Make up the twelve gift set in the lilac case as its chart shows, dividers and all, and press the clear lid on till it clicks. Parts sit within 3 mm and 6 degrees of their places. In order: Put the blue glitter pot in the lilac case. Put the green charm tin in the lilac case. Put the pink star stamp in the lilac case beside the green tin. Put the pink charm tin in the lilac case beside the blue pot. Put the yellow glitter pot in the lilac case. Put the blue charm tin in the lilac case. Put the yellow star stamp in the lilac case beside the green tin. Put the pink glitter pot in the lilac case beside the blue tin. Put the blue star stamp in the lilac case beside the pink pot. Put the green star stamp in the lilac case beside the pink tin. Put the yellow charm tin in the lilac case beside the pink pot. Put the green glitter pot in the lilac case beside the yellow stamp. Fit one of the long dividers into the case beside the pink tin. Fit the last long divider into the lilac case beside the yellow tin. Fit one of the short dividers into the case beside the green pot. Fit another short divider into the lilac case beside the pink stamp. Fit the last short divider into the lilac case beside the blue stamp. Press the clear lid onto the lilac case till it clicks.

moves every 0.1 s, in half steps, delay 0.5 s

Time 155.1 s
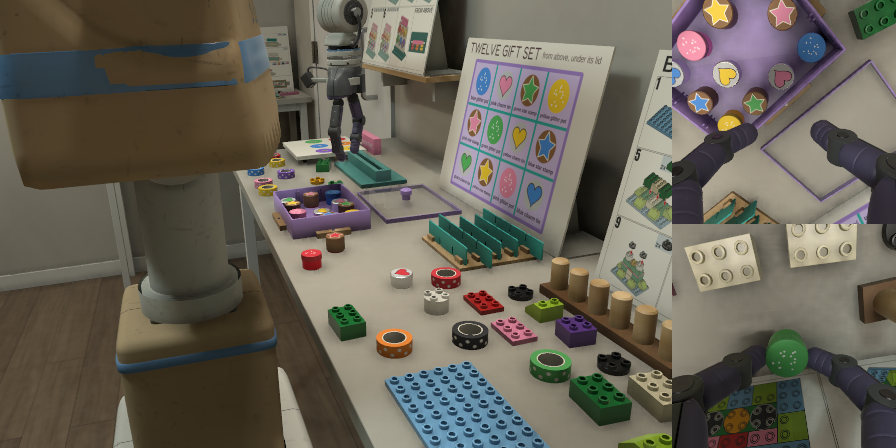C519 R589573368500600500496500600025t500481646i500522646e543477348 L500558526500600500544500590038t500527646i500473647e467466560

R407498582500468500500
R403498585501466503500
R405498586501466503500
R405498586501466503500
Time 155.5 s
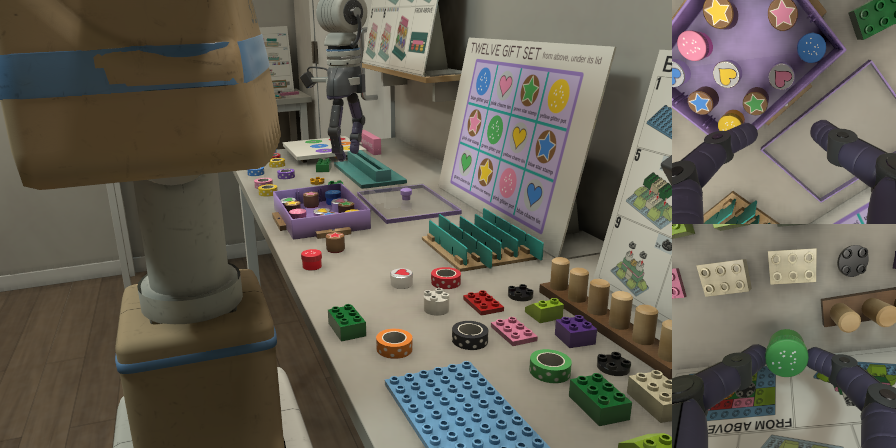C519 R582562374501600500487500599025t500481646i500522646e542468344 L500558526500600500544500590038t500527646i500473647e467465560

R402498587500466500500
R406498584499468502500
R406498584501468503500
R406498584501466503500e491500592
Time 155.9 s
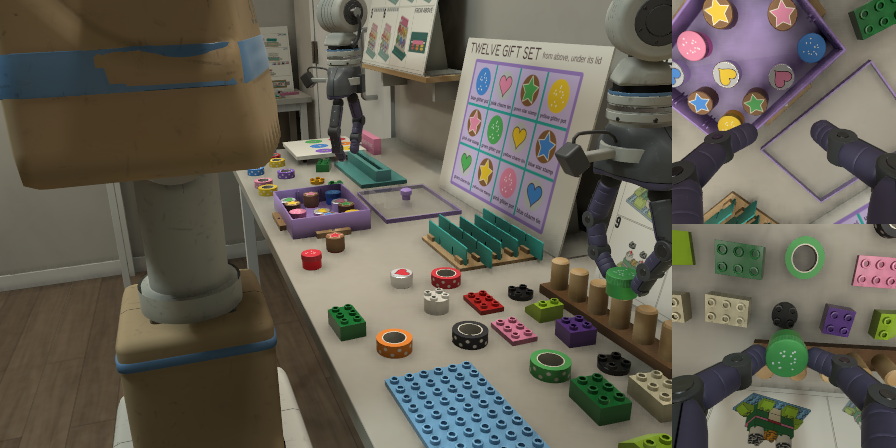C519 R563562391501600500465501594025t500481646i500522646e543467348 L500558526500600500544500590038t500527646i500473647e467466560

R407498582502466501500e482498599
R406498584500466500500
R410498579502470501500e467496599
R428498563502476501500e466486581
